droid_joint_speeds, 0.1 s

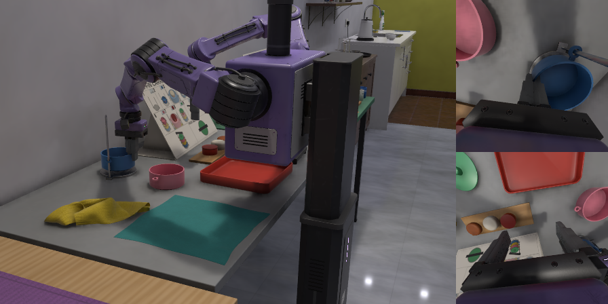R joints 152 57 31 129 -43 -85 77, 392 -244 185, 0 0 -100, 0 100 0, 94. L joints 108 -16 37 55 -15 -71 -13, 557 -61 60, 0 0 -100, 98 19 0, 4. Torso joints 732. Base. Camera -354 1262 577, 38 -88 -30, -92 -40 1

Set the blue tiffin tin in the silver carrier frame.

[0.00, 0.00, 0.00, 0.00, 0.00, 0.00, 0.00, 0.00, 0.01, 0.02, -0.01, 0.05, -0.02, 0.04, -0.01, 1.00, 0.000, 0.000, 0.000, 0.00]
